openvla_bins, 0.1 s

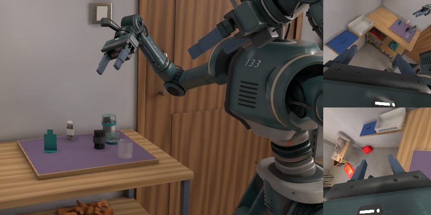R -160 -121 1508, -31 73 -61, -78 17 60, 62. L 95 -107 903, -67 45 59, 59 -16 79, 110. Base. Camera 608, 3 -97 -24

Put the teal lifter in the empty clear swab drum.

116 136 141 134 139 130 143 128 128 128 128 128 128 255 128 128 128
